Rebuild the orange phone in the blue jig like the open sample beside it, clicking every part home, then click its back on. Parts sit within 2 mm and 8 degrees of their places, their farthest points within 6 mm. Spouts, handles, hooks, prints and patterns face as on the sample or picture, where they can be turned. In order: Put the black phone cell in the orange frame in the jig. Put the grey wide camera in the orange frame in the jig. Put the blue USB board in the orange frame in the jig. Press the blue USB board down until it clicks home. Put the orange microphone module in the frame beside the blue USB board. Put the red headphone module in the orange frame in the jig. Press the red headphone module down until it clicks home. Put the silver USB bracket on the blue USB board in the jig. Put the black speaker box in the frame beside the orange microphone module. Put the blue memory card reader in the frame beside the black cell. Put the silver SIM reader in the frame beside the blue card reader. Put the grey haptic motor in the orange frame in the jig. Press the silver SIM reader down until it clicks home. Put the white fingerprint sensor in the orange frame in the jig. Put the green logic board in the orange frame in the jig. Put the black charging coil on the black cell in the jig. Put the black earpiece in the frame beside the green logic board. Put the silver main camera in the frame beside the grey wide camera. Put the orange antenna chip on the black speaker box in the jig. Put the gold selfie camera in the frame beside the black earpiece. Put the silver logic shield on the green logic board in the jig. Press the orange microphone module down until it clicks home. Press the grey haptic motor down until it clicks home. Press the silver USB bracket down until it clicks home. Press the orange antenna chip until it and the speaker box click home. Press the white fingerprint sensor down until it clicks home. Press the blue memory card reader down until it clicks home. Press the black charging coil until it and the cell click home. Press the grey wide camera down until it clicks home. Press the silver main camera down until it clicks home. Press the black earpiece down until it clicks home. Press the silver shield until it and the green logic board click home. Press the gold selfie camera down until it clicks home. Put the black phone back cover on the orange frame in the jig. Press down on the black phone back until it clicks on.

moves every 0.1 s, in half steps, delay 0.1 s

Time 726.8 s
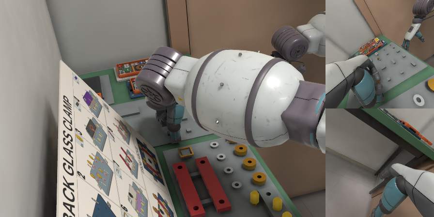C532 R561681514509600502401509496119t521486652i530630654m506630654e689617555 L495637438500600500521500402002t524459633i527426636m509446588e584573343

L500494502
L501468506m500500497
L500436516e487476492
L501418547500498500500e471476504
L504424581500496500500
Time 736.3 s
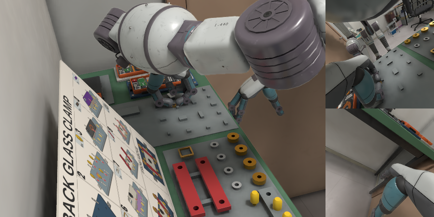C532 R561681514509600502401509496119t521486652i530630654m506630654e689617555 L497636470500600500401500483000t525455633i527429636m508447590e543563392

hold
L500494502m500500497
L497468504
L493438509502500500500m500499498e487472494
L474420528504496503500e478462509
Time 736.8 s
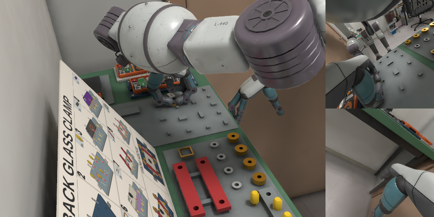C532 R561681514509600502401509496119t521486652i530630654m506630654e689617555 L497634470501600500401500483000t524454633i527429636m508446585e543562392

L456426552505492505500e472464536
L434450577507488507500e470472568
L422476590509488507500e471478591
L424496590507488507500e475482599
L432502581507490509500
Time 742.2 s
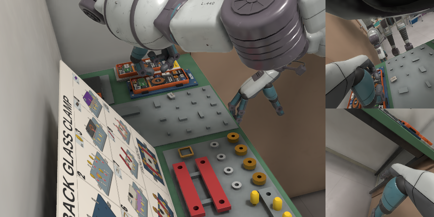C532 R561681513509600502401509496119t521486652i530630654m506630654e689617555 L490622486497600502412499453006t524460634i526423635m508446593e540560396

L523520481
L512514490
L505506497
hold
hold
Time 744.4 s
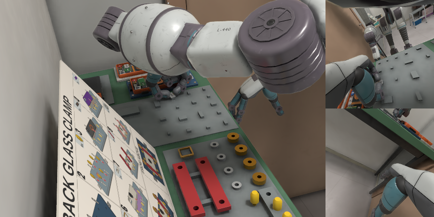C532 R561681514509600502401509496119t521486652i530630654m506630654e689617555 L495635481501600501413501450000t524455634i527426636m508446593e544566393

L500500500t500499498i500503498m500500498
Lm500501496
Lt500497498i500503499
Lm500500496
Lm500500496
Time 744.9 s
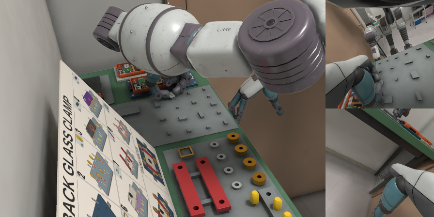C532 R561681514509600502401509496119t521486652i530630654m506630654e689617555 L495635481501600501413501450000t524456633i527427635m508446588e544566393

Lt501497499m500500496
L500494502
L498470502m500499497
L493440509500502500500e484470498
L474426528500510500500
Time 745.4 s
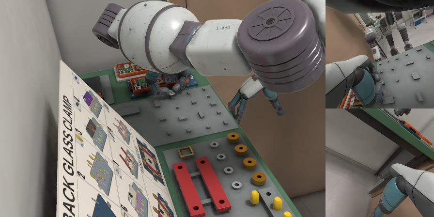C532 R561681514509600502401509496119t521486652i530630654m506630654e689617555 L494632481500600501413501451000t524456633i527427635m508446584e544566393

L452432554500518500500
L437460574498520500500
L432482579498520500500
L439500570498516502500
L449504557500514502500
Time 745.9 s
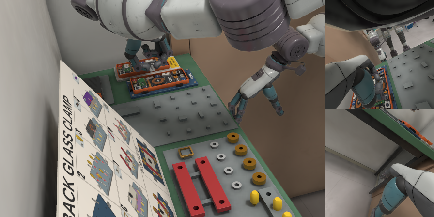C532 R561681514509600502401510496119t521486652i530630654m506630654e689617555 L482620496502600501407502464000t524456633i527427635m508445583e535555413

L462508541500510502500
L471512530500508502500e493468578
L481512519e493472547
L488506510e495478523
L497506504e499494508
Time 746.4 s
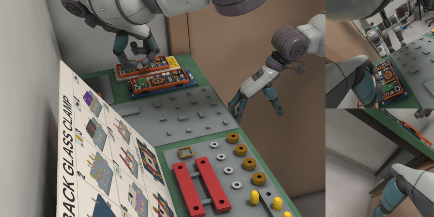C532 R561681514509600502401509496119t521486652i530630654m506630654e689617555 L474622505501600501405501470000t524456633i527427635m508445583e532548436

Le498498500
hold
hold
hold
L500518500500502500500
L500536500e501500520
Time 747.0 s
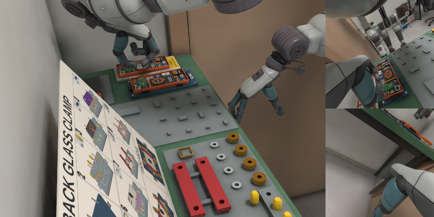C532 R561681514509600502401509496119t521486652i530630654m506630654e689617555 L474623505501600501405501470000t524456633i527427635m508445583e532547438

L500550502498502500500e504504527
L498542502e504506525
L502532502e507512521
L500520500e506506511
Le503502507
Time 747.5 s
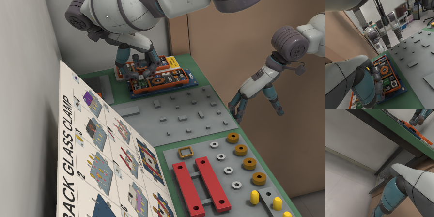C532 R561681514509600502401510496119t521486652i530630654m506630654e689617555 L474633505501600500404501471000t524456633i527427635m508445583e533549443

hold
L500500500
hold
hold
Lt500498499i500502499
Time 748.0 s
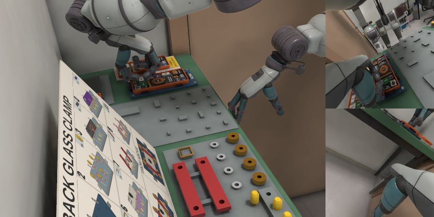C532 R561681514509600502401509496119t521486652i530630654m506630654e689617555 L474633505501600500404501471000t524456633i527427635m508445583e534549444

Lt501500500i500501500
Lt500501500i500499500
hold
Lt500502500i500498500
Lm500500504
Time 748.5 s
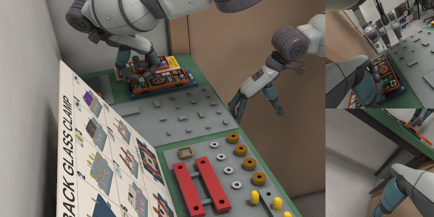C532 R561681514509600502401509496119t521486652i530630654m506630654e689617555 L474633505501600500404501471001t524457633i527426636m508445583e534549444

L500490500t500501500m500500507
L500472500m500500507
L500458500m500500506
L500460498m500500503
L500472498m500500502
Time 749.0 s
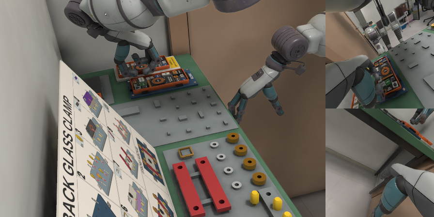C532 R561681514509600502401509496119t521486652i530630654m506630654e689617555 L474628505500600500404500471003t524458633i527425636m508445590e533547440

L500482500m500500501
L500488502m500500501
hold
hold
hold
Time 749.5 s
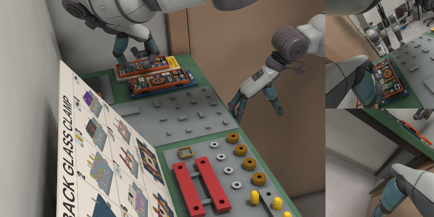C532 R561681514509600502401509496119t521486652i530630654m506630654e689617555 L474624505501600500404500471003t524459633i527425636m509446593e532546438

Lt504498501i499496502m500500502
Lt530485502i497475510m499497521
Lt551465493i500435507m497466554
Lt554446477i509411487m495403554
Lt531436462m499378519
Lt501442460i510466481m501397479
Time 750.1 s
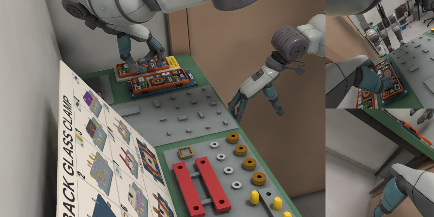C532 R561681514509600502401509496119t521486652i530630654m506630654e689617555 L474624505501600500404501471020t574429630i526364645m505414648e532546438

Lt489464473i505489490
Lt494488489i503497497m501485487
Lt498506509i503506506m500528519
Lt491516519i503519516m500599523
Lt478522523i504525519m501632476
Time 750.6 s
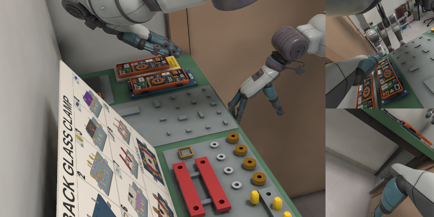C532 R561681514509600502401509496119t521486652i530630654m506630654e689617555 L474624505501600500404501471032t579376592i537329626m506317633e532546438

Lt468522517i502527517m501603430
Lt475515511m501544431
Lt487508503
Lt496504500i500505502m500499491
Lt499502500
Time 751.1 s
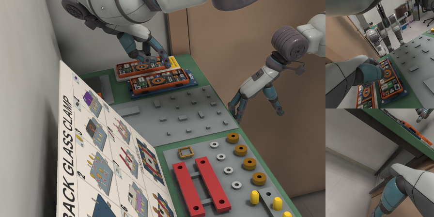C532 R561681514509600502401509496119t521486652i530630654m506630654e689617555 L474624505501600500404501471000t545402618i540362648m507451582e532546438

L506500499500488500500t499502500
L516500500500468500500t500501500e500514431
L531502496502446500500e505526385
L543500496502426500500e515536353
L549500495502414500500e526542338
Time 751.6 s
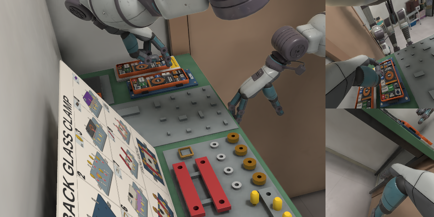C532 R561681514509600502401509496119t521486652i530630654m506630654e689617555 L476624505500600499411500453000t545404617i540364649m507450581e532548427

L551500497504408499500e535540341
L551500499506408499500e541532354
L549498499506412499500e543520371
L549500499504416501500
L547502499504420501500
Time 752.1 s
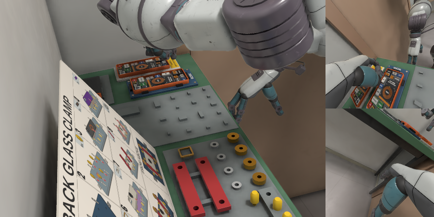C532 R561681514509600502401509496119t521486652i530630654m506630654e689617555 L488624505500600499468499405000t545404617i540364649m507450581e539555392

L546498501504424501500e545530428
L546500501504426499500e562574450
L546502503504424499500e577612473
L544502500502422500500e573606486
L544500500500418502500e563588501
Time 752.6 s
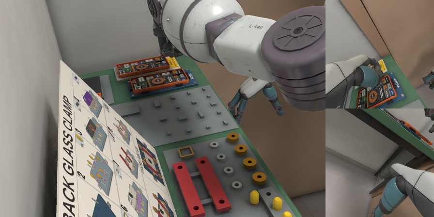C532 R561681514509600502401510496119t521486652i530630654m506630654e689617555 L499624504501600500533500406000t545404617i540364649m507450581e552567376

L544498500500416502500e552574516
L548500503500412502500e548576533
L550502503500408502500e543578553
L552502502498406502500
L548500501498408502500
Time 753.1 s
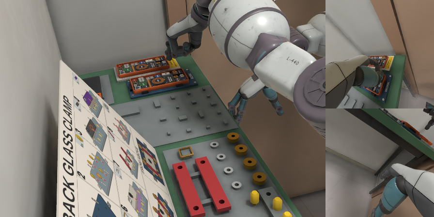C532 R561681514509600502401510496119t521486652i530630654m506630654e689617555 L510624504501600501588500452000t545404617i540364649m507450581e565587381

L544502502498416502500
L538506502496428501500e524548584
L524508501496450501500e513528563
L510508501496470501500
hold
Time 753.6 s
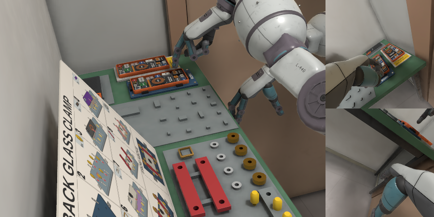C532 R561681514509600502401509496119t521486652i530630654m506630654e689617555 L519625504500600501599500516000t545404617i540364649m507450581e573601399

hold
L500500500
hold
hold
L498510500
L496522499500498498500
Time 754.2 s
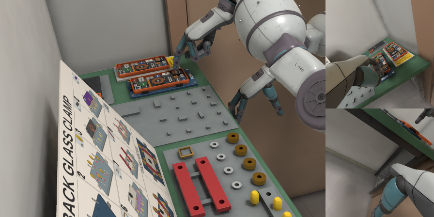C532 R561681514509600502401509496119t521486652i530630654m506630654e689617555 L520626504499600500598501521000t545404617i540364649m507450581e573602402

L496526499
L498520502
L506528501
L516542498
L518538499e516510490
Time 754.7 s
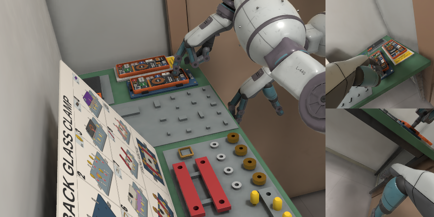C532 R561681514509600502401509496119t521486652i530630654m506630654e689617555 L519631504500600500598500522000t545404617i541362648m507450581e576604401

Li499502502
L494504497i499505503
L482474497i499508504
L482466485499504490500i499509504
L492470471499508492500i498509504
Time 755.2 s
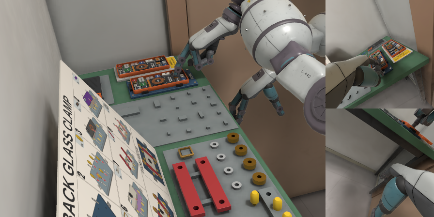C532 R562681514509600502401510496119t521486652i530630654m506630654e689617555 L520632504497600500598503522000t545404617i541359648m507450581e576604400

L504488460499510496500i499504501
L507500467500510498500i500501500e504488456
L505510480i500498499
L501512492
L500514498
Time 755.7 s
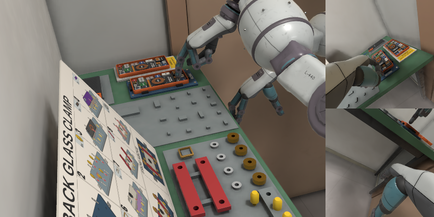C532 R561681513509600502401509496119t521486652i530630654m506630654e689617555 L520629497500600500599500515000t545404617i540365650m507450581e576601392

L502510500i500499500
L504508503500496500500
L505508507500490500500
L503508508500488500500
L501508508498490498500i500501500
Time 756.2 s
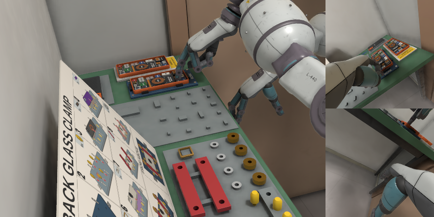C532 R561681513509600502401509496119t521486652i530630654m506630654e689617555 L521631497499600500598500518000t545404617i540362649m507450581e577603393

L503512505
L506520501
L510532497500500498500i500504501
L514542498i500506502
L514544498i500507503
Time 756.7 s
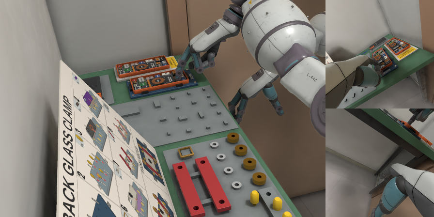C532 R562681514509600502401509496119t521486652i530630654m506630654e689617555 L522633498496600501597503522000t545404617i541357646m507450581e580605395

Li499512505
L494516499i498517508e489498504
L482490499i498520509e476490511
L478476499i498521509e472486514
L484470500i498517506
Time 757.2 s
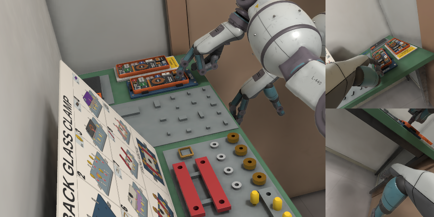C532 R562681514510600502401510496119t521486652i530630654m506630654e689617555 L522633498493600501597506522000t545404617i541357646m507450581e579605394

L499474510i498512504
L513480522
L519490525i500494498
L515500522i501491497
L508508513i501491497
